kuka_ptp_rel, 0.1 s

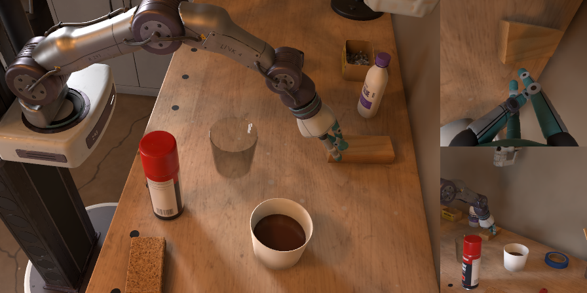R joints 0 56 64 28 15, 659 4 61, 54 0 -84, 82 -26 52, 25, tips 0 28 109, 13 7 131, -12 7 130. Torso joints 626. Camera 526 -632 758, -11 65 -75, 99 15 -1

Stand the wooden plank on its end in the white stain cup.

PTP_REL {A1 -0.27, A2 -0.71, A3 0.88, A4 -0.77, A5 6.36}
